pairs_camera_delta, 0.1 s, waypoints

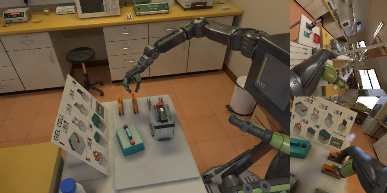R -64 -34 1094, 2 94 33, -100 5 -8, 18, tips 14 30 124, 24 63 125, 6 63 125, -10 40 66, -22 39 60. L 146 91 328, -97 -22 6, 22 -83 51, 96, tips 15 12 123, 21 -106 124, 4 -106 125, -13 -107 122, -28 -104 102. Base. Camera 1586, -4 -78 -62

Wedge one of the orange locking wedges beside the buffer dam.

R: position x=-1 y=+4 z=+5 rotation rx=+0.1 ry=-0.4 rz=-0.2 grip=+1 thumb thumb_x=+0 thumb_y=+0 thumb_z=+0 index index_x=+0 index_y=+0 index_z=+0 middle middle_x=+0 middle_y=+0 middle_z=+0 ring ring_x=+0 ring_y=+0 ring_z=+0 little little_x=+0 little_y=+0 little_z=+0 | L: position x=+1 y=+0 z=+0 rotation rx=+0.0 ry=-0.1 rz=+0.1 | base forward=+0 left=+0 turn_left=+0.0
